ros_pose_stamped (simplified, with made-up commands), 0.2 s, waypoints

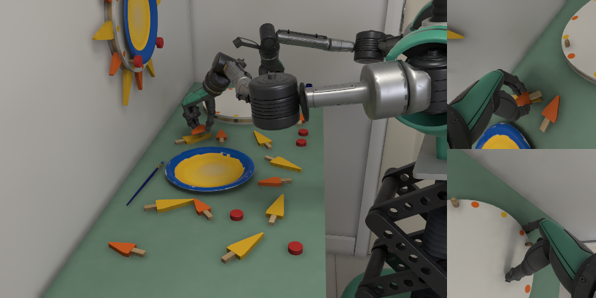R 605 -273 35, -4 18 -98, 21 -96 -19, 96, tips 16 -12 123, 23 105 124, 7 106 126, -10 40 66, -21 39 60. L 657 81 46, -2 0 -100, -100 6 2, 24, tips 15 -27 125, 24 -66 125, 7 -66 125, -10 -43 56, -22 -42 51. Base. Camera 18 1131 603, 42 -78 -46, -89 -46 -3
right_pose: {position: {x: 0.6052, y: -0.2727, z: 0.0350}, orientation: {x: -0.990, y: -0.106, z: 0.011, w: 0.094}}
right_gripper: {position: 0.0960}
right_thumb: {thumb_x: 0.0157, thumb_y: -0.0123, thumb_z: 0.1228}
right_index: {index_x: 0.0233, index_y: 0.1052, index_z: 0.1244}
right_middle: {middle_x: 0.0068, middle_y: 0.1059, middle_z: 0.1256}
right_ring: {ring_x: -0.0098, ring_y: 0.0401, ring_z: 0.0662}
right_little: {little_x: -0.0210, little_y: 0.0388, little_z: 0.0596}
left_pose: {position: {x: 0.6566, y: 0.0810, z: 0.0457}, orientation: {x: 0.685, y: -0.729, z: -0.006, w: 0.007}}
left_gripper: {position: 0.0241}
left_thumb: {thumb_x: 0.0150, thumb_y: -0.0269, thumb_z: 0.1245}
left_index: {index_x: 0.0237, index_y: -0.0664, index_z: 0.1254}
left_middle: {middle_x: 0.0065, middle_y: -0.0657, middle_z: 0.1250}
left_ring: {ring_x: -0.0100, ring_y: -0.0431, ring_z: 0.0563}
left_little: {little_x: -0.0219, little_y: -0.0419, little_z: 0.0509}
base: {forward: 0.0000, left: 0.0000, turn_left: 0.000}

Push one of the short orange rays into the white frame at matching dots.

right_pose: {position: {x: 0.6050, y: -0.2721, z: 0.0347}, orientation: {x: -0.990, y: -0.106, z: 0.011, w: 0.096}}
right_thumb: {thumb_x: 0.0155, thumb_y: -0.0127, thumb_z: 0.1235}
right_index: {index_x: 0.0237, index_y: 0.1071, index_z: 0.1234}
right_middle: {middle_x: 0.0067, middle_y: 0.1056, middle_z: 0.1255}
right_ring: {ring_x: -0.0099, ring_y: 0.0402, ring_z: 0.0654}
right_little: {little_x: -0.0211, little_y: 0.0393, little_z: 0.0592}
left_pose: {position: {x: 0.6799, y: 0.0291, z: 0.0435}, orientation: {x: 0.688, y: -0.725, z: -0.004, w: 0.006}}
left_gripper: {position: 0.0095}
left_thumb: {thumb_x: 0.0159, thumb_y: -0.0389, thumb_z: 0.1217}
left_index: {index_x: 0.0228, index_y: -0.0599, index_z: 0.1237}
left_middle: {middle_x: 0.0063, middle_y: -0.0602, middle_z: 0.1232}
left_ring: {ring_x: -0.0102, ring_y: -0.0433, ring_z: 0.0563}
left_little: {little_x: -0.0214, little_y: -0.0415, little_z: 0.0510}
base: {forward: 0.0000, left: -0.0002, turn_left: 0.000}
